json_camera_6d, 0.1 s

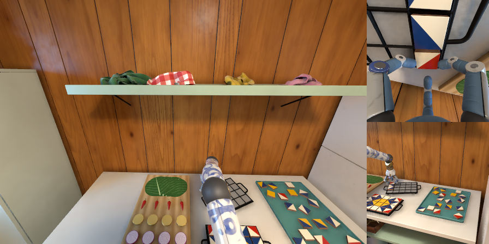R 148 446 906, -8 83 55, -99 -13 5, 41, tips 0 -34 134, 25 16 134, -19 11 131. Base. Camera 768, 0 -94 -35
{"arm": {"position": [0.148, 0.446, 0.906], "rotation": [-0.112, 0.542, -0.833, -0.991, -0.126, 0.052], "gripper": 0.041, "thumb": [0.000, -0.034, 0.134], "index": [0.025, 0.016, 0.134], "middle": [-0.019, 0.011, 0.131]}, "base": [0.000, 0.000, 0.000]}

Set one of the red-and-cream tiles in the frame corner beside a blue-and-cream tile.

{"arm": {"position": [0.148, 0.445, 0.906], "rotation": [-0.112, 0.543, -0.833, -0.991, -0.125, 0.051], "gripper": 0.026, "thumb": [0.000, -0.029, 0.133], "index": [0.021, 0.009, 0.131], "middle": [-0.019, 0.011, 0.131]}, "base": [0.000, 0.000, 0.000]}
